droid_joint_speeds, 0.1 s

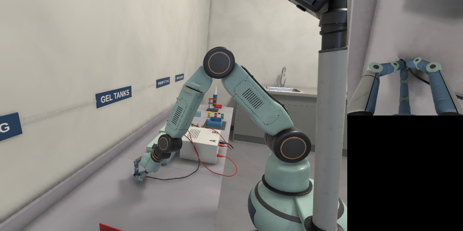R joints -10 29 120 39 -22 157, 538 49 26, 63 -11 -77, -76 12 -64, 8, tips 0 -11 143, 12 4 143, -13 4 143. Torso joints 220. Base. Camera 163 737 542, 28 -91 -29, -95 -31 3

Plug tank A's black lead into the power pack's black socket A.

[-0.01, -0.13, -0.02, 0.31, 0.11, -0.32, 1.00, 0.000, 0.000, 0.000, 0.000, 0.000, 0.000, 0.000, 0.000, 0.000, 0.000, 0.000, 0.000, 0.00]
